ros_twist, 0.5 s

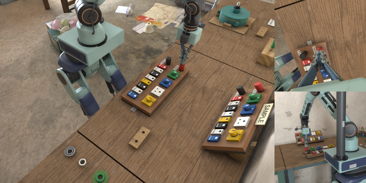R 443 211 94, 0 0 -100, 100 1 0, 0. Base. Camera 770 -602 777, -41 54 -74, 79 61 2

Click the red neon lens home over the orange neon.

twist: {linear: {x: 0.001, y: 0.000, z: -0.045}, angular: {x: 0.00, y: 0.00, z: 0.00}}
gripper: {position: 0.000}
cmd_vel: {linear: {x: 0.000, y: 0.000}, angular: {z: 0.000}}
